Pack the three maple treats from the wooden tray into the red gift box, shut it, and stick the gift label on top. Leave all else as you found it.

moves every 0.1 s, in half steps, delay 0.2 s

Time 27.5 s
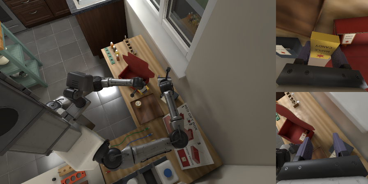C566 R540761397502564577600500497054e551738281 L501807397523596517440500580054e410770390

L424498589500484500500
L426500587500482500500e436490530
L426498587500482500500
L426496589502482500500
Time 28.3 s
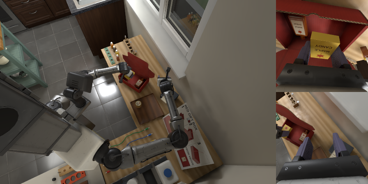C566 R540761397502564577600500497054e551738281 L470807434519596522422501563054e384769402

L496510513
L500500502
hold
L500504500
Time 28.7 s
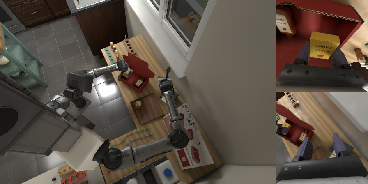C566 R540761397502564577600500497054e551738281 L467812440517596523419500559054e382769402

L503532505
L505562507
L505576505
L505572505
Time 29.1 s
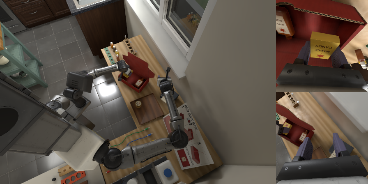C566 R540761397502564577600500497054e551738281 L467816441517596523419500559054e383770401

L503560507
L501548504500500498510e510512491
L500526500
L500510500
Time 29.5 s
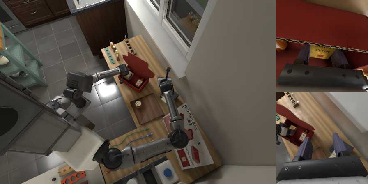C566 R540761397502564577600500497054e551738281 L468830442517596523419500559054e386775397

hold
hold
hold
hold
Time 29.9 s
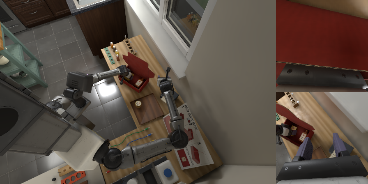C566 R540761397502564577600500497054e551738281 L468832442518596523419500559064e387776397

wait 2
L500458500
L500416500
L502394500
L504404489500504502503
L512428455499514504500
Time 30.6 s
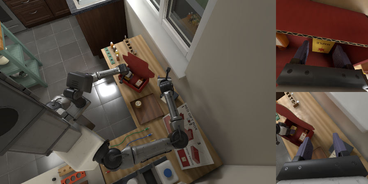C566 R540761397502564577600500497054e551738281 L468824442518596524419501559064e385773399

L517458424497524504504e493490507
L523486402497530504500e498502500
L523496398497532504500
L526504397497534506500
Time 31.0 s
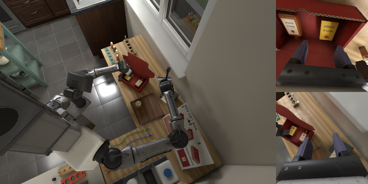C566 R540761397502564577600500497054e551738281 L470809434518596521425499566068e383769402

L526502397497534506505
L526502397497534506500
L526502397495534503500
L524502396495534503500
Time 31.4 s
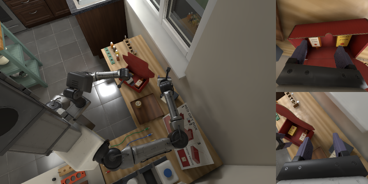C566 R540761397502564577600500497054e551738281 L475808413519597516443498582073e385771400

L523502398497532504504
L523502398497532506500
L525502399497534506500e541502485
L526500397497534504500
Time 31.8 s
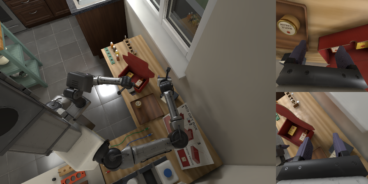C566 R540761397502564577600500497054e551738281 L480809391520598509464499593077e390774397

L522498404497530504500
L513500437497520504500
L504502476498508502503
L500500502
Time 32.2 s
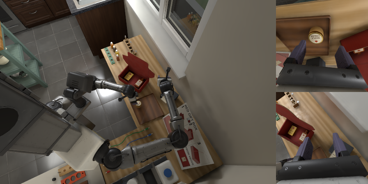C566 R540761397502564577600500497054e551738281 L485809370518598503487499599077e399775393

L499500504
hold
hold
hold
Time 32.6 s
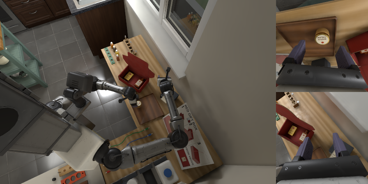C566 R540761397502564577600500497054e551738281 L485809367517599502490500600080e401775392

hold
hold
L515534505
L529566509500500500494
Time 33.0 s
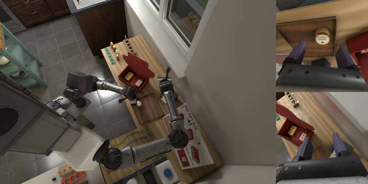C566 R540761397502564577600500497054e551738281 L485809367517599501490500599080e401775392

L530578505
L520568503500500498486
L508562503
L502554502
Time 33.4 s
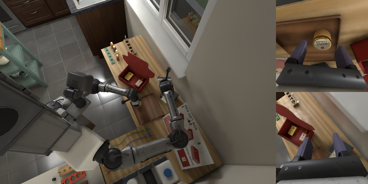C566 R540761397502564577600500497054e551738281 L490821368517599501490500600071e403778389

L500534498
hold
hold
L500500502500500500460
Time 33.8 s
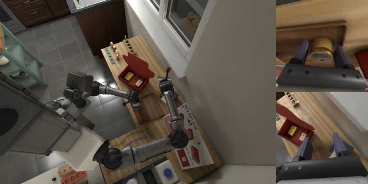C566 R540761397502564577600500497054e551738281 L491830369518598501490500599066e403783386

L500500500500500500460
L500500500500500500460
hold
hold
